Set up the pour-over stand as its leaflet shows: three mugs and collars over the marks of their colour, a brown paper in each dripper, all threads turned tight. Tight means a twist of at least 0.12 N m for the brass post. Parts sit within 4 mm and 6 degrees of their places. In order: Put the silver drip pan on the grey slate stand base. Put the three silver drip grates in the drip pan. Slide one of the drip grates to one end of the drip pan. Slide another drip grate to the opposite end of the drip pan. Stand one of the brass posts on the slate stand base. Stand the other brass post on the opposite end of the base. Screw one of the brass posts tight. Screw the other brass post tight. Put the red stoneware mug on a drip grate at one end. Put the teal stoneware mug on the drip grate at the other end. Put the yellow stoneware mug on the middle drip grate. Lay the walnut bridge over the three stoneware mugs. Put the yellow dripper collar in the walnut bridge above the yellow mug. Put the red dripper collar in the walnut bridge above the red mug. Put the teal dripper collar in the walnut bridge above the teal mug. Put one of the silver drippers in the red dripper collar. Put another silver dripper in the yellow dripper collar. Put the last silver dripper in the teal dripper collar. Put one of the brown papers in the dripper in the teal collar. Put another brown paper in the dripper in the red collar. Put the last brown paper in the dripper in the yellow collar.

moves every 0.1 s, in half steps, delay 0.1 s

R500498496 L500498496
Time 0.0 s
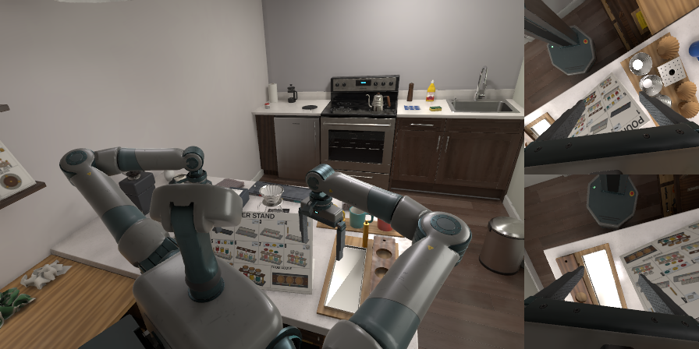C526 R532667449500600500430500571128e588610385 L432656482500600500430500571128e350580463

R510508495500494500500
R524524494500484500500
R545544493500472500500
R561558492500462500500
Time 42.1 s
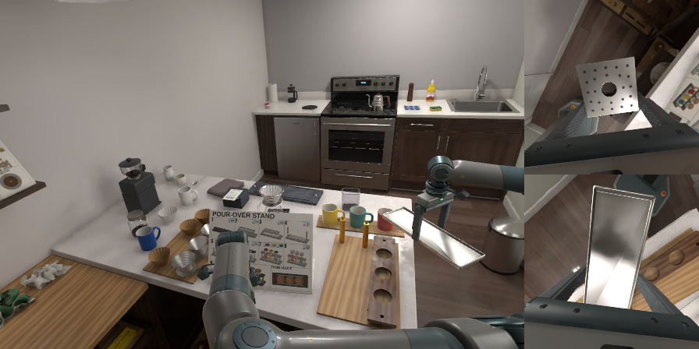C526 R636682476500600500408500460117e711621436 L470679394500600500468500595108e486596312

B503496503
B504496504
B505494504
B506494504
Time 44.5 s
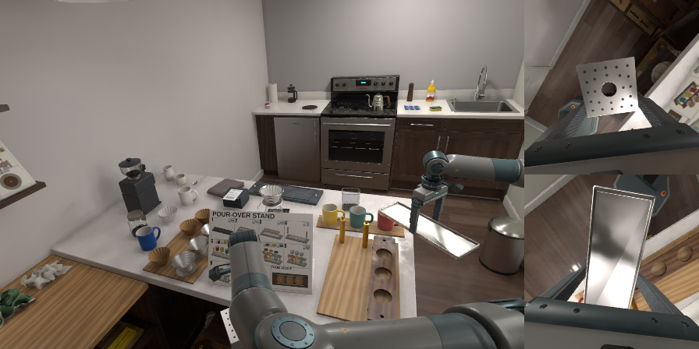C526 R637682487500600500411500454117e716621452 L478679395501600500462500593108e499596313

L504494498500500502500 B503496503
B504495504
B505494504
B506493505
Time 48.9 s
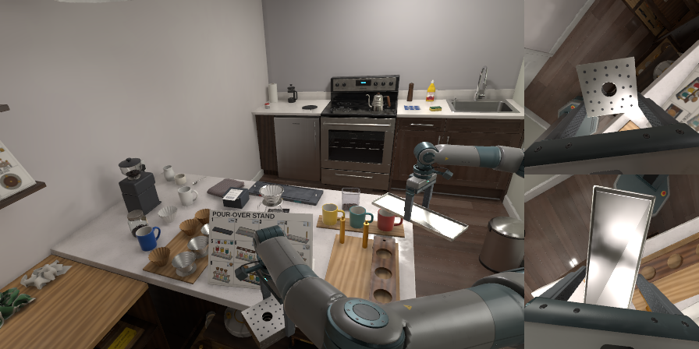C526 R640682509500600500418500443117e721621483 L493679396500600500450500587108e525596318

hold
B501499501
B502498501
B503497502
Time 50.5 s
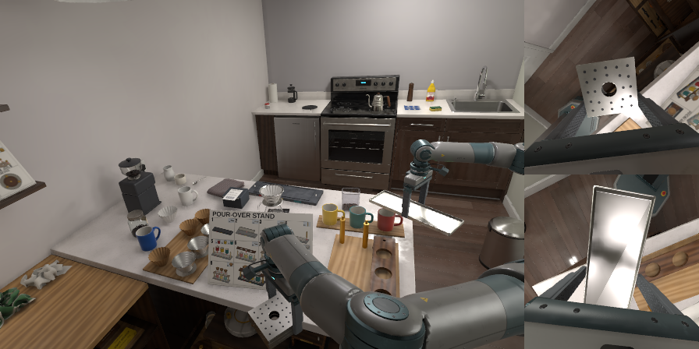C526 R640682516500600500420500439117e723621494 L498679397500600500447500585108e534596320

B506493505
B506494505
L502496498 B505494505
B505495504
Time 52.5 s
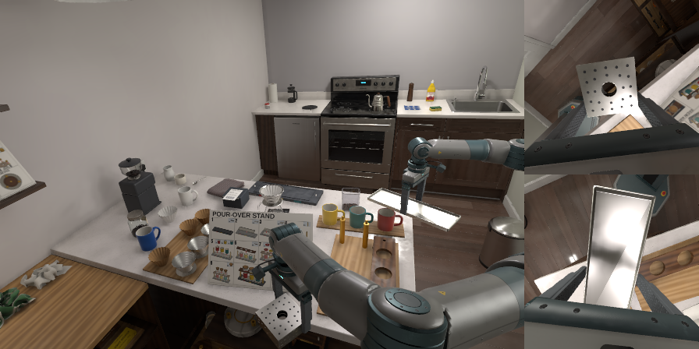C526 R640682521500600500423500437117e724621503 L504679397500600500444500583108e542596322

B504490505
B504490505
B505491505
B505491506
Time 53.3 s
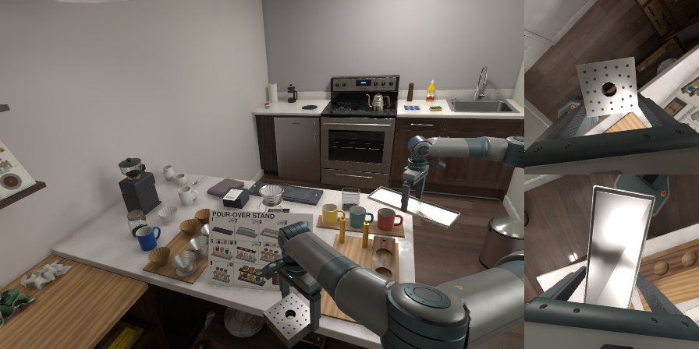C526 R642682526500600500425500434117e726621510 L509679397500600500441500581108e550596323

B503495503
B502496502
B501497502
hold
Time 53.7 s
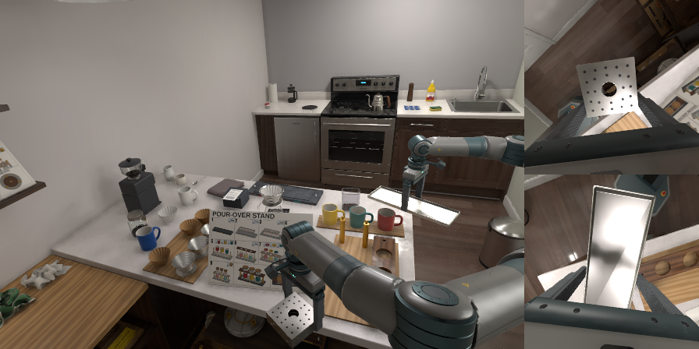C526 R643682527500600500425500434117e727621511 L510679398500600500441500580108e551596324

hold
B501499500
B501497501
B502495503
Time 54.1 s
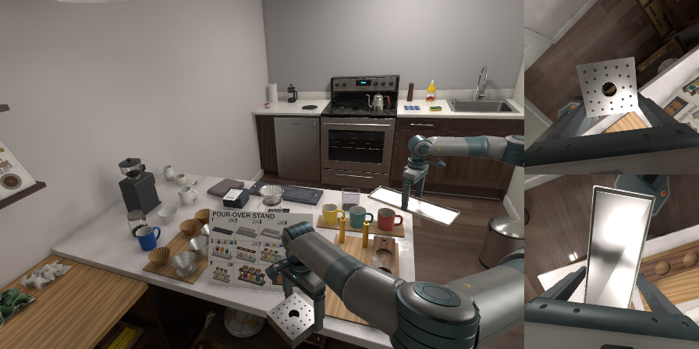C526 R642682527500600500425500433117e727621512 L511679397500600500440500580108e552596324

B503494503
B504493504
B504492504
B504492505
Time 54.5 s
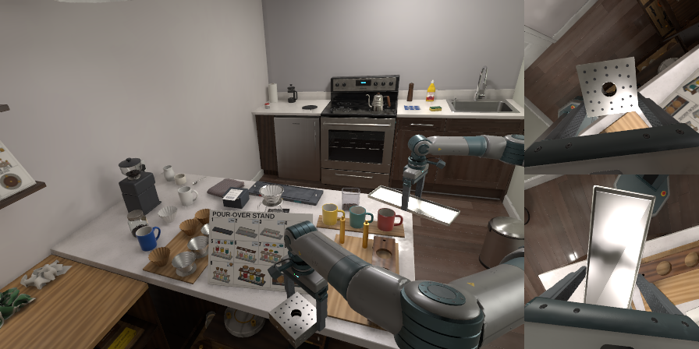C526 R643682528500600500426500433117e728621514 L513679398500600500439500580108e555596324

B504491505
B504491505
B505490505
B505490506
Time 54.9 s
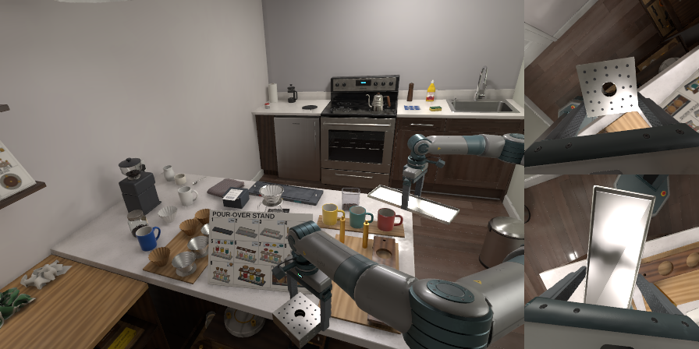C526 R644682530500600500427500432117e729621517 L515679398500600500438500579108e559596325

B505490506
B504491505
B504492504
B504493504
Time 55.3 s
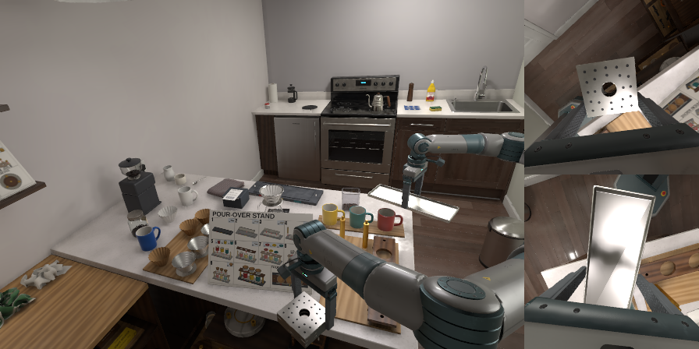C526 R645682532500600500428500431117e730621521 L518679398500600500437500578108e562596326

B503494504
B502495503
B502496502
hold
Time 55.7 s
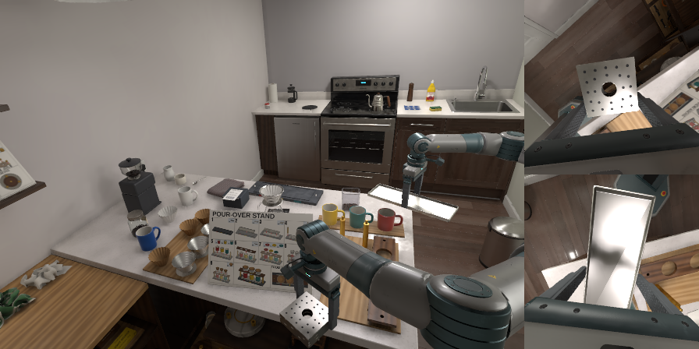C526 R645682534500600500429500430117e730621523 L520679398500600500436500577108e565596326

hold
B500499501
B501498501
B502496502
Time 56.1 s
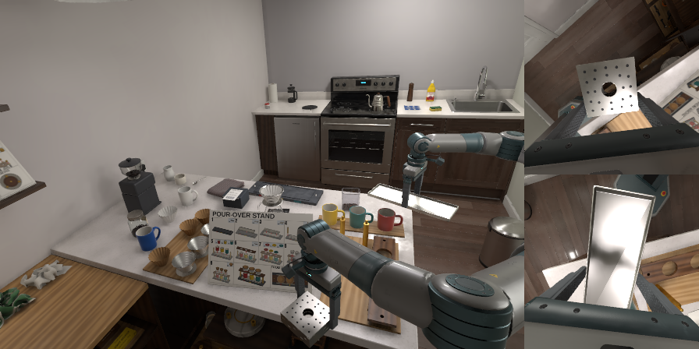C526 R645682534500600500429500430117e730621523 L520679398500600500436500577108e565596326

B503495503
B503494504
B503493504
B504492504
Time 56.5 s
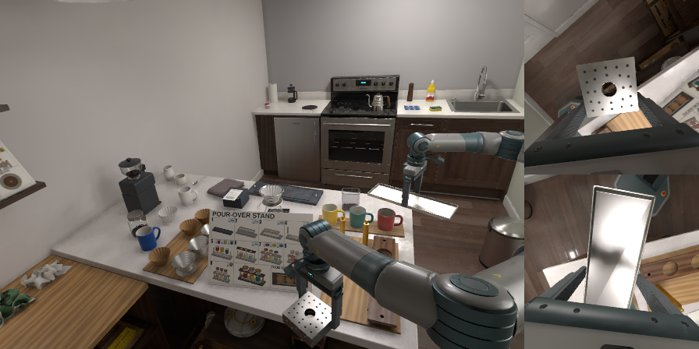C526 R645682535500600500429500429117e731621525 L522679398500600500436500576108e568596327

B504491505
B505491505
B505490505
B505490505
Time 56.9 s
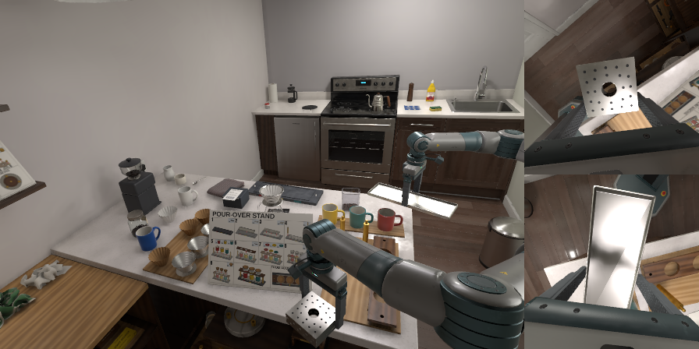C526 R646682537500600500430500428117e731621529 L524679398500600500434500576108e571596328

B504490506
B504491505
B504491505
B504492504
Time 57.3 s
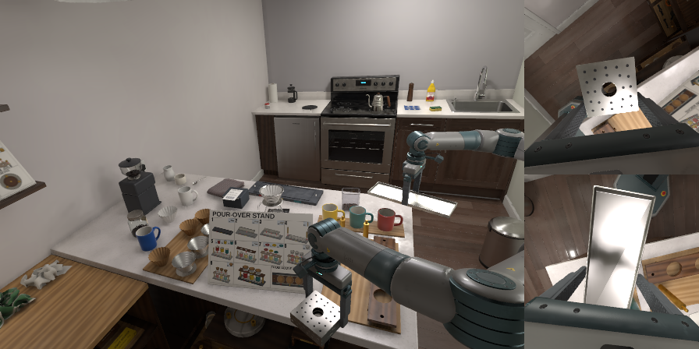C526 R647682539500600500431500427117e732621532 L527679398500600500433500575108e575596329

B504493504
B503494503
B502495503
B502497502
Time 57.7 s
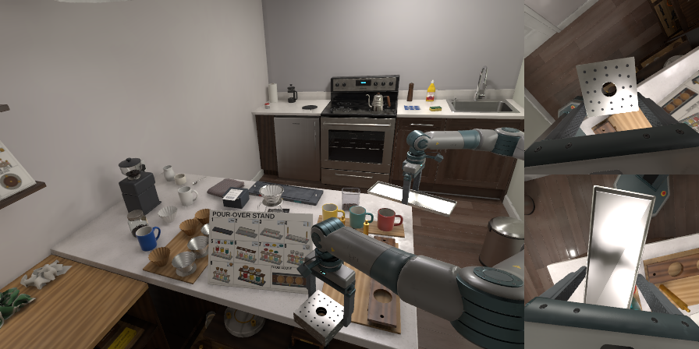C526 R647682541500600500432500426117e733621534 L529679399500600500433500574108e578596329

hold
hold
B500499501
B501497502
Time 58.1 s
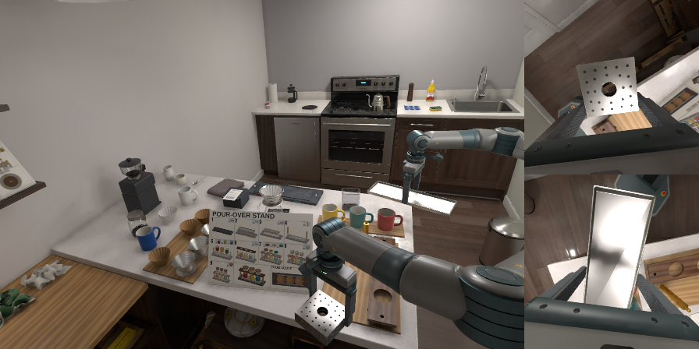C526 R647682541500600500432500426117e733621535 L529679399500600500432500574108e578596330

B502496502
B503495503
B503493504
B503492504
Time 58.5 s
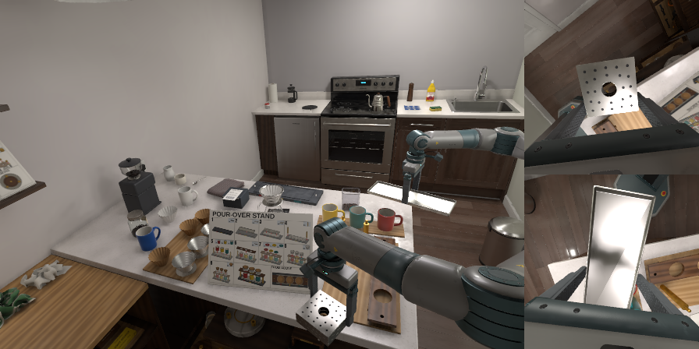C526 R648682542500600500433500426117e733621537 L531679399500600500432500573108e580596330

B504492504
B505492505
B505491506
B504490505
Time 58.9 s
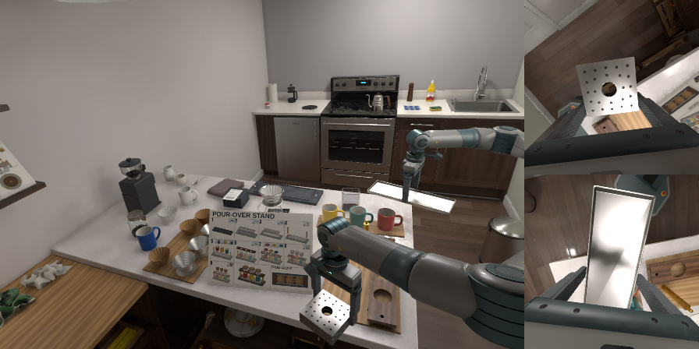C526 R648682544500600500434500425117e734621540 L533679399500600500431500572108e584596331

B505490505
B505490505
B505491506
B504491505
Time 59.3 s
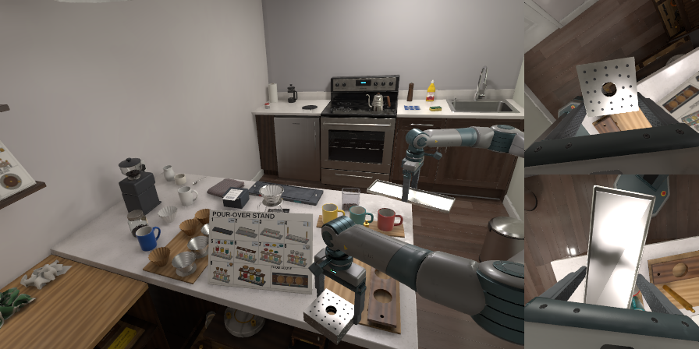C526 R649682546500600500435500424117e734621543 L537679400500600500430500571108e587596332

B504492504
B503493503
B502495503
B502496503
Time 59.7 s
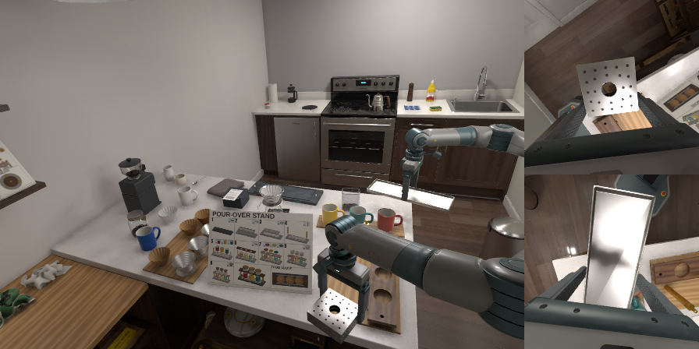C526 R649682548500600500436500423117e735621546 L539679400500600500429500570108e590596333

B502497502
hold
hold
B500499501
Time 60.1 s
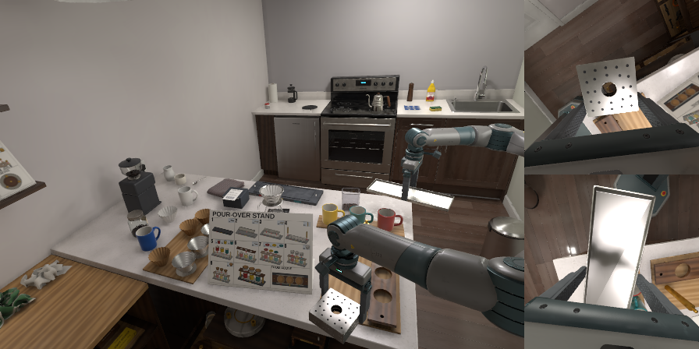C526 R649682548500600500436500423117e735621546 L539679400500600500429500570108e591596334

B501497502
B502495503
B503494503
B503493503
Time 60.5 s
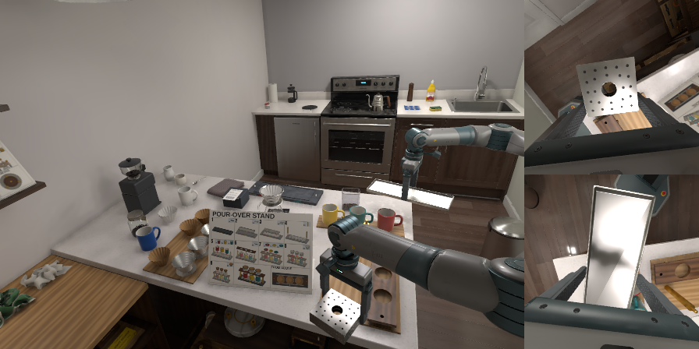C526 R649682549500600500437500422117e735621548 L540679400500600500428500570108e593596334

B504493504
B504492505
B505491505
B505490505
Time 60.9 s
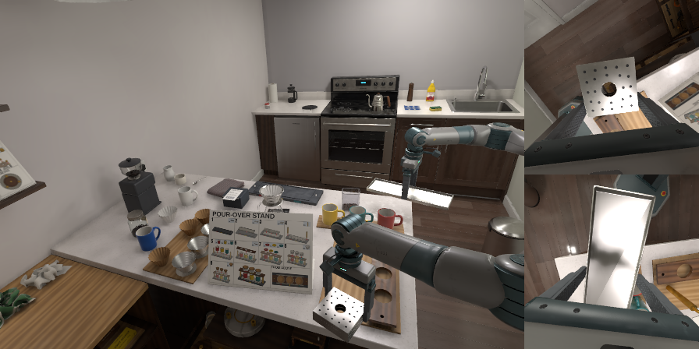C526 R650682551500600500438500422117e735621551 L542679400500600500427500569108e596596335

B505490506
B504490506
B504491505
B505491505
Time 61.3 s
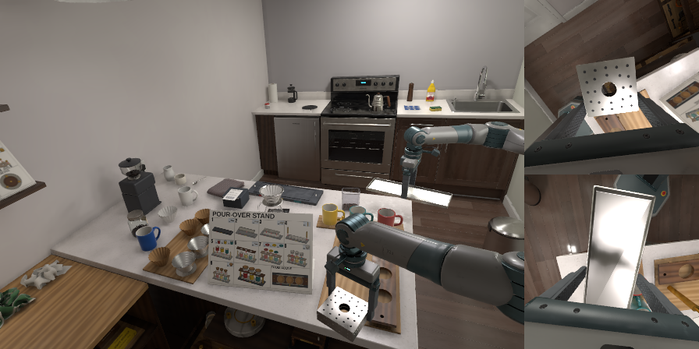C526 R650682553500600500439500421117e736621554 L545679401500600500426500568108e600596336

B505492505
B504492504
B503494503
B502495503
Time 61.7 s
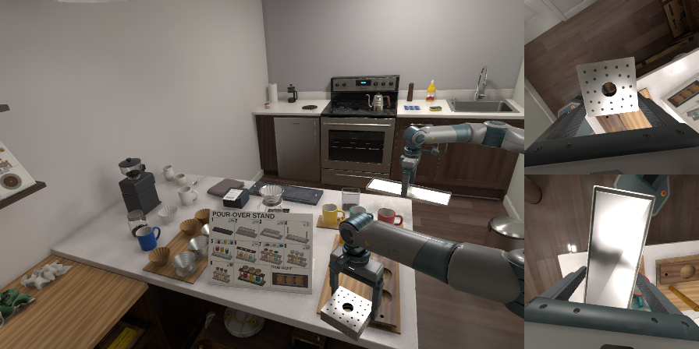C526 R651682555500600500440500420117e736621557 L548679402500600500425500567108e603596338

B502496502
B501497501
hold
B500499501
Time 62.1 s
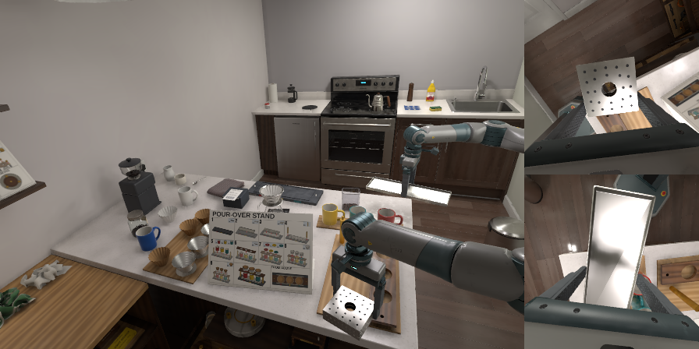C526 R651682556500600500441500420117e736621558 L549679402500600500425500566108e604596338

B501498501
B502497502
B502496503
B503494503
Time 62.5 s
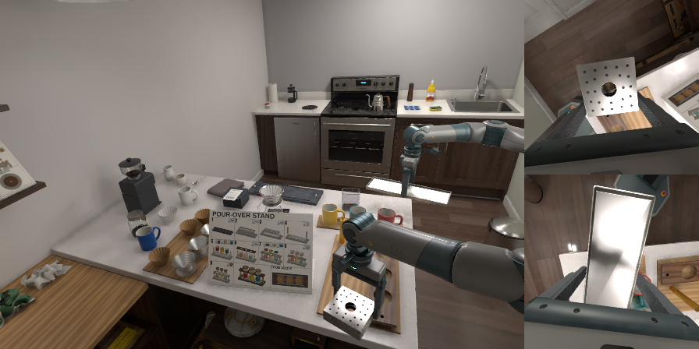C526 R651682556500600500441500419117e736621559 L549679402500600500425500566108e605596338

B503493504
B504492504
B504491505
B505491505
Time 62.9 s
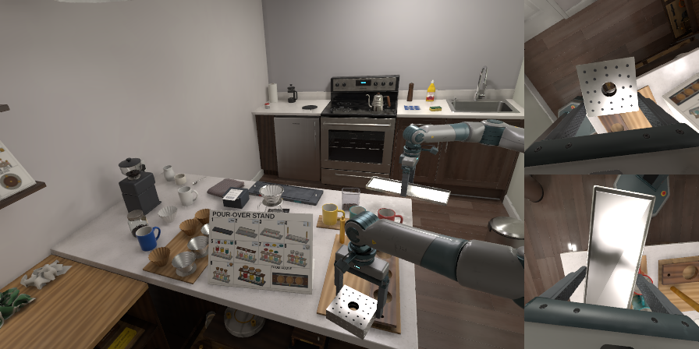C526 R651682558500600500442500419117e737621562 L552679403500600500424500565108e608596340

B505491506
B505490505
B505490505
B504491505
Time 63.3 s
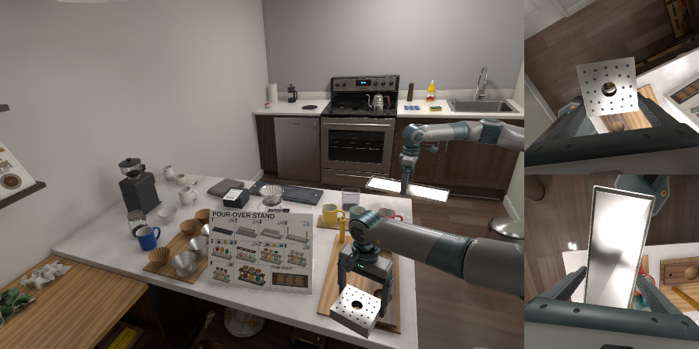C526 R651682560500600500443500418117e737621566 L554679403500600500423500564108e612596342

B504491505
B504492505
B504493504
B503494504
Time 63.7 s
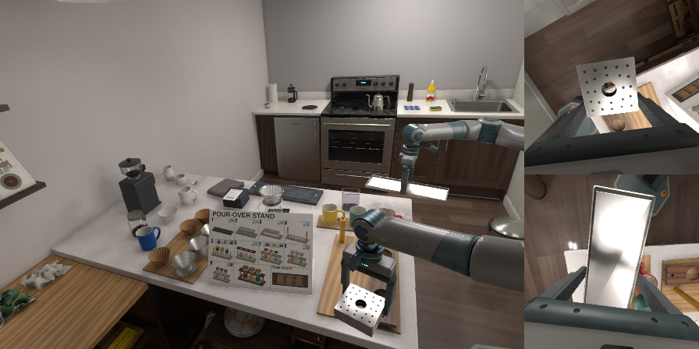C526 R652682562500600500444500417117e737621569 L556679404500600500422500563108e615596343

B502495503
B502496502
hold
hold
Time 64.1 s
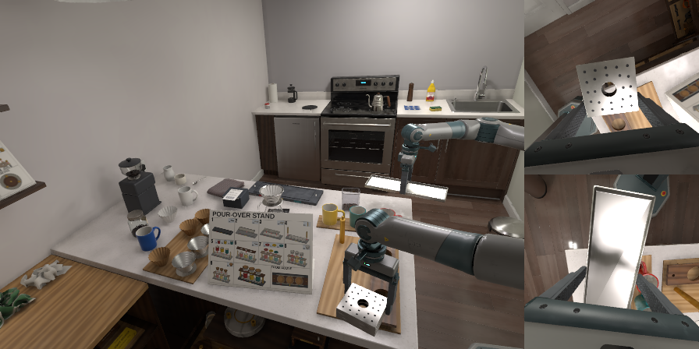C526 R652682563500600500445500417117e737621570 L558679404500600500422500562108e616596343

B500499501
B501498502
B502496502
B503495502
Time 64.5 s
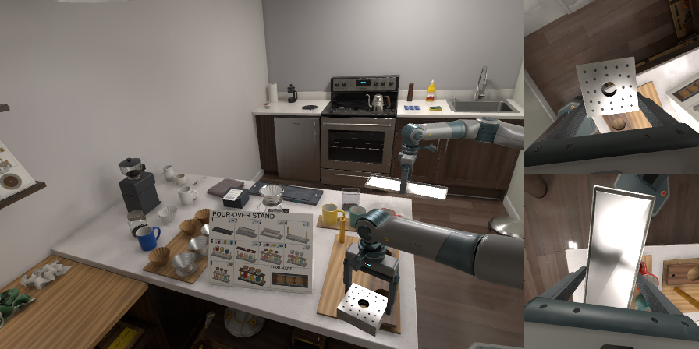C526 R651682563500600500445500416117e737621571 L558679404500600500421500562108e617596344

B503494503
B503493504
B504491505
B505491505
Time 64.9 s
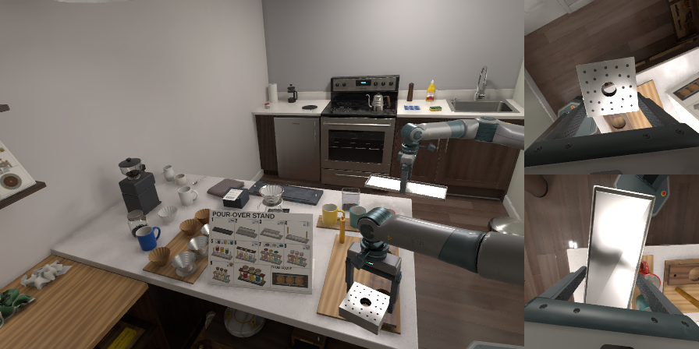C526 R652682565500600500446500416117e737621573 L560679405500600500421500561108e620596345

B505491506
B504491505
B504490505
B505490505
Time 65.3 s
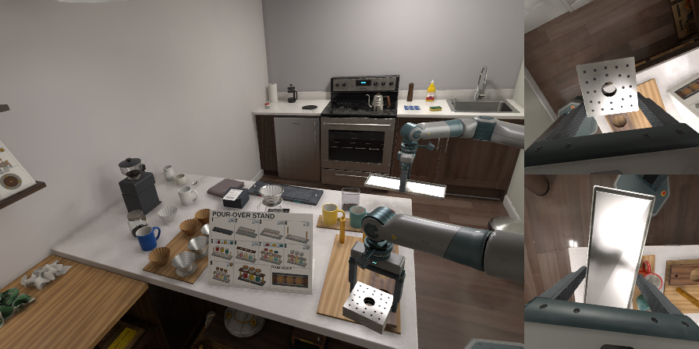C526 R652682567500600500447500415117e737621577 L563679406500600500420500560108e623596347

B505490506
B504491505
B504492504
B504494504
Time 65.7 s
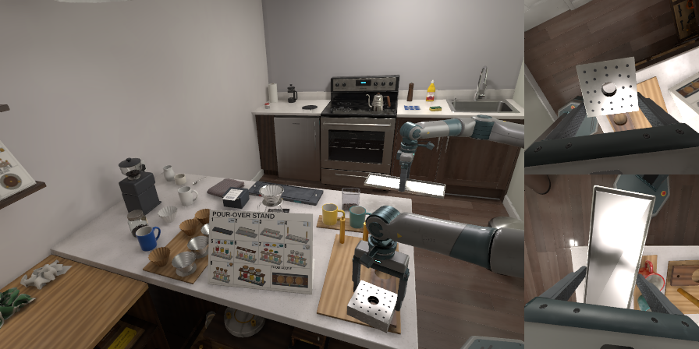C526 R653682569500600500448500414117e738621580 L565679407500600500419500559108e627596348

B503495504
B502496503
B501497501
hold
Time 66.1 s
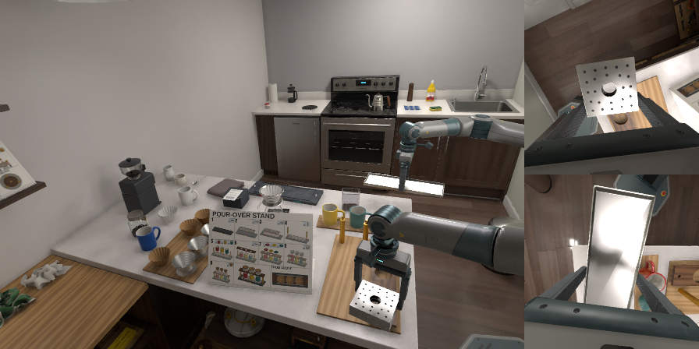C526 R652682570500600500449500414117e737621582 L566679407500600500419500558108e628596349

B500499500
B501498501
B502497502
B502496503
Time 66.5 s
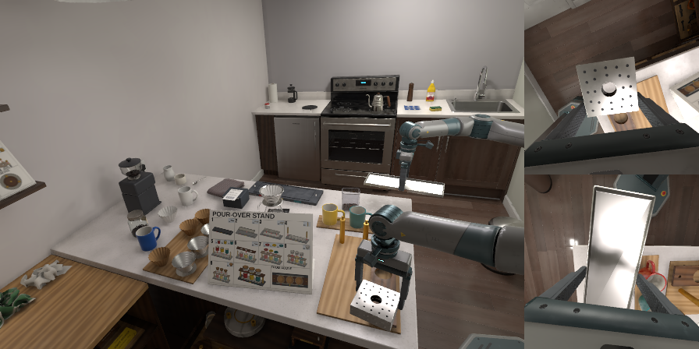C526 R652682571500600500449500414117e737621582 L567679407500600500418500558108e629596350

B502494503
B503493503
B504492504
B504492505
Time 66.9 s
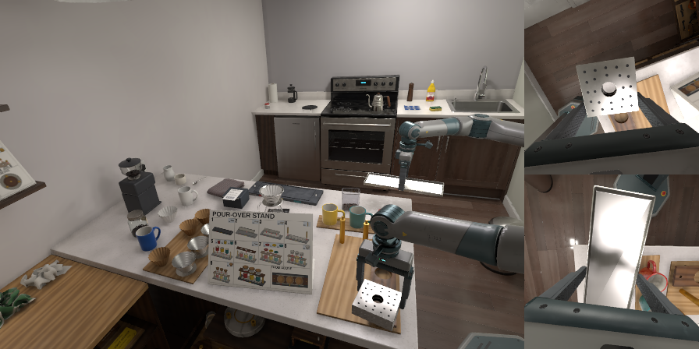C526 R653682572500600500450500413117e738621585 L569679408500600500418500557108e631596351

B505491505
B505491505
B505490506
B504490506
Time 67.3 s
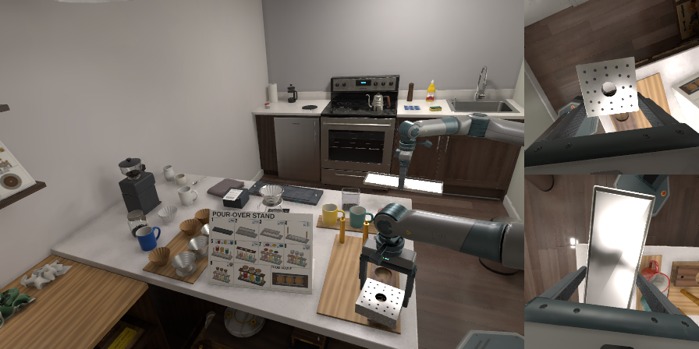C526 R652682575500600500452500412117e737621588 L571679409500600500417500556108e635596353

B505490505
B504491505
B504492505
B504493504
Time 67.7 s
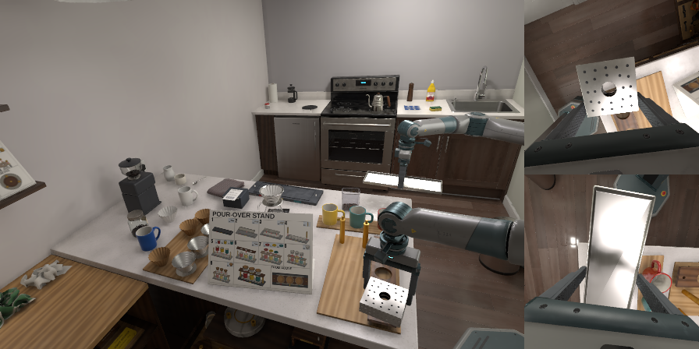C526 R653682576500600500453500412117e737621592 L574679409500600500416500555108e638596354

B504494503
B502495503
B502496502
B501497502
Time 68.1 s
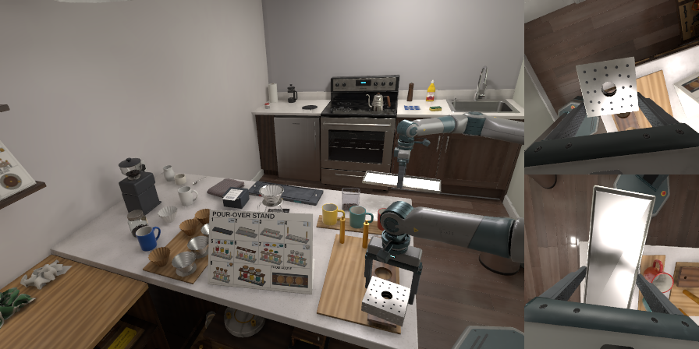C526 R653682578500600500454500411117e737621594 L575679410500600500416500554108e640596356

hold
hold
hold
B501499500
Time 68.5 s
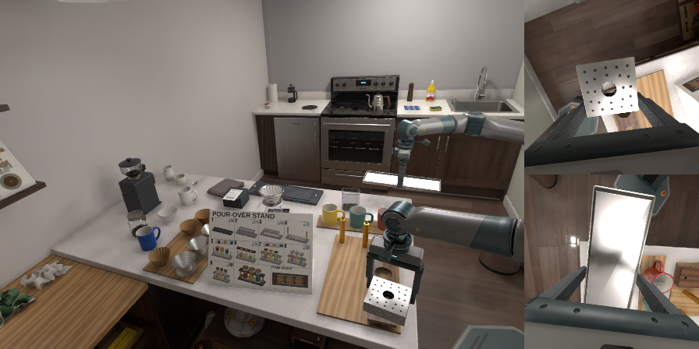C526 R653682578500600500454500411117e737621594 L576679410500600500416500554108e641596356

hold
B501498501
B501498501
B501497502
